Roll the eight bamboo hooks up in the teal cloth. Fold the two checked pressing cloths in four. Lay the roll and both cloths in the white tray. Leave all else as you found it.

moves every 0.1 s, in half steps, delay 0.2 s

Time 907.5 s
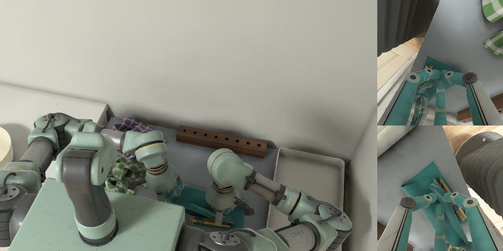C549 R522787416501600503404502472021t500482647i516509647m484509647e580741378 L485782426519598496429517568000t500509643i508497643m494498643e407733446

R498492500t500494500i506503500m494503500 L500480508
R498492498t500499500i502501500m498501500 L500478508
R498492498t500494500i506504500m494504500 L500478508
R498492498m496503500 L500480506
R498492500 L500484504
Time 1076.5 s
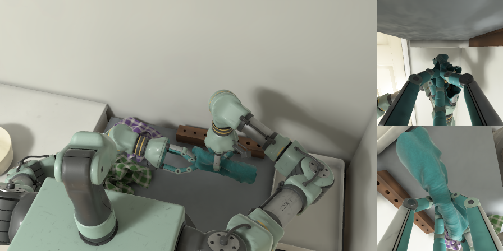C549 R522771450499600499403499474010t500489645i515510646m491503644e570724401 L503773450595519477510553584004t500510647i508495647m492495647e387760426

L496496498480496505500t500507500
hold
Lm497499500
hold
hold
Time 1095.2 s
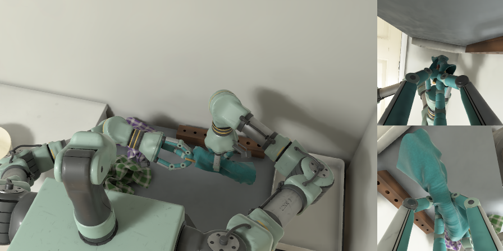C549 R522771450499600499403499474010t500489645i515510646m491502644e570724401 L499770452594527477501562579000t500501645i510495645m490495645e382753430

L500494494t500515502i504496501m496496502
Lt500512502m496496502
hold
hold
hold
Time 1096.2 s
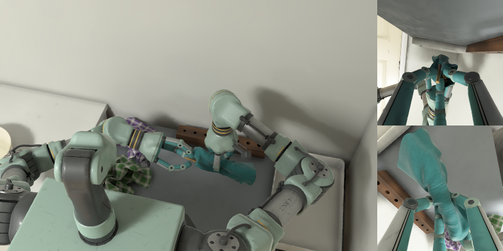C549 R522771450499600499403499474010t500489645i515510646m491502644e570724401 L499770451593527477501562579016t500516647i514492646m486492647e382753430

L498490492
hold
hold
L498496496
hold
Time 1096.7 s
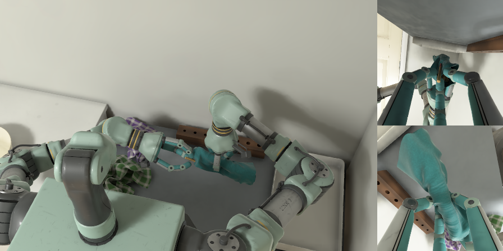C549 R522771450499600499403499474010t500489645i515510646m491502644e570724401 L499769451593527477501562579016t500516647i514492646m486492647e381753430

Lt500495500i497502501m504503500
hold
Lt500495500i496503500m505503500
Lt500495500i495503500m505502500
Lt500495500i495503500m505502500
Lt500499499i499501499m501501499
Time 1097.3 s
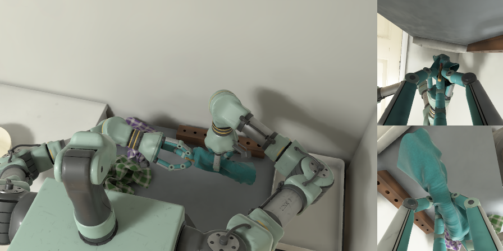C549 R522771450499600499403499474010t500489645i515510646m491502644e570724401 L498769450593527477501562579006t500510647i510494647m491495647e381753430

Lt500495497i493504496m507504496
Lt500491496i489507494m511507494
hold
hold
Lt500492496
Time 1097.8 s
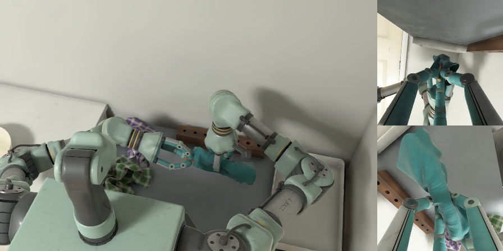C549 R522771450499600499403499474010t500489645i515510646m491502644e570724401 L498769450593527477501562579003t500509647i509495647m492496647e381753430

hold
hold
hold
hold
hold
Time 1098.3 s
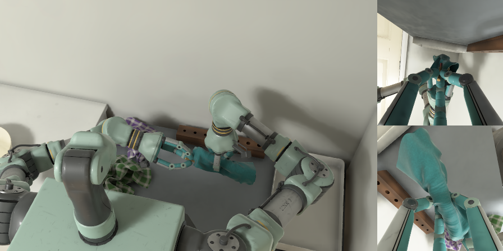C549 R522771450499600499403499474010t500489645i515510646m491502644e570724401 L498769450593527477501562579002t500508647i509495648m492496647e381753430

hold
hold
hold
hold
hold
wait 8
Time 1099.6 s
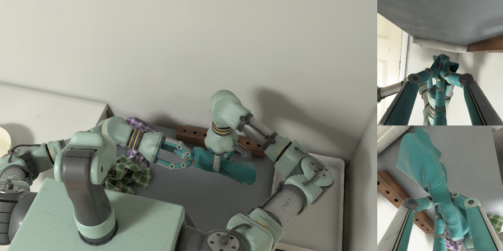C549 R522771450499600499403499474010t500489645i515510646m491502644e570724401 L498769450593527477501562579002t500508647i509495648m492496647e381753430

hold
L498496498
L494496500
L488494499
L486492501
L484492501
L484492501
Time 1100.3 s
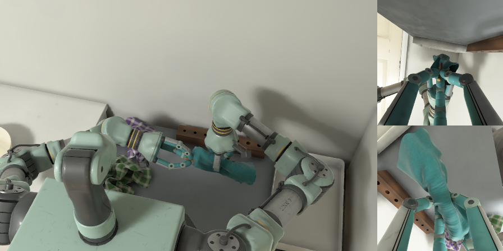C549 R522771450499600499403499474010t500489645i515510646m491503644e570724401 L498769451593527477501562579002t500508647i509495648m492496647e380752430

L484492501
L486492501
L486492501
L486494501
L486494499
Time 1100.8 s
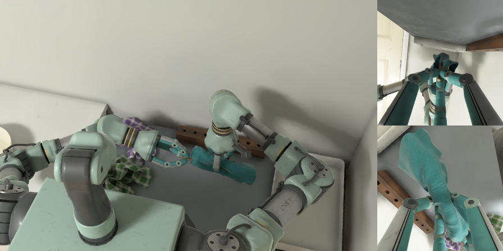C549 R522771450499600499403499474010t500489645i515510646m491503644e570724401 L494767451593527477501562579002t500508647i509495648m492496647e378751430

L486494499
L484492499
L484492501
L486492501
L486494501
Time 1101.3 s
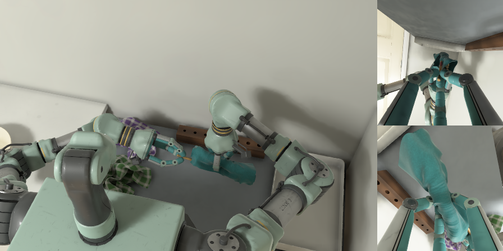C549 R522771450499600499403499474010t500489645i515510646m491503644e570724401 L492767452594527477501562579002t500508647i509495648m492496647e375751429

L486494501
L486492501
L486492499
L486492499
L486492499
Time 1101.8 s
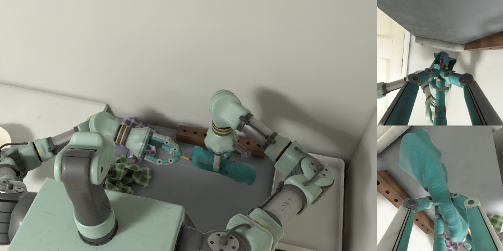C549 R522771450499600499403499474010t500489645i515510646m491502644e570724401 L489766453593527477501562579002t500508647i509495648m492496647e373750429

L486492501
L486492501
L484494501
L484494501
L486494501
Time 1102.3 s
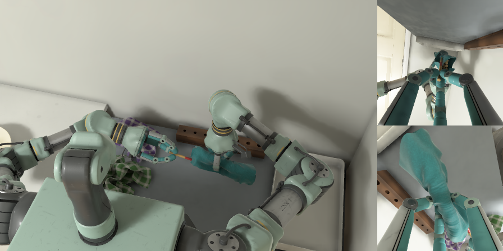C549 R522771450499600499403499474010t500489645i515510646m491502644e570724401 L486765453594527477501562579002t500508647i509495648m492496647e371749428

L488492499
L492494500
hold
hold
hold
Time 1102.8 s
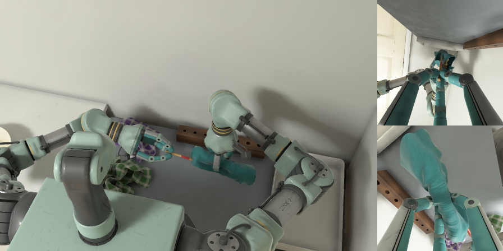C549 R522771450499600499403499474010t500489645i515510646m491502644e570724401 L483764454593527477501562579002t500508647i509495648m492496647e369748428

hold
hold
hold
hold
R502498496 L496496498
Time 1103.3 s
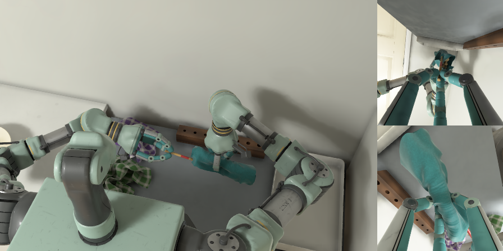C549 R522771450499600499403499474010t500489645i515510646m491502644e570724401 L483764454594527477501562579002t500508647i509495648m492496647e369748428

R506498496 L494496498
R510500496 L492494498
R510500496 L492494500
R510500494 L492494500
R510500494 L492494500
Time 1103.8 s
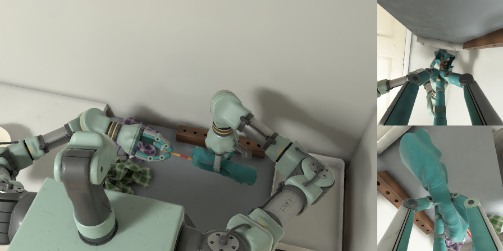C549 R523771450499600499403499474010t500489645i515510646m491502644e571725400 L482764454594527477501562579002t500508647i509495648m492496647e369748428

R510500494 L490494500
R510500496 L490494500
R508500496 L490494500
R508500496 L492494500
R510500494 L492496500
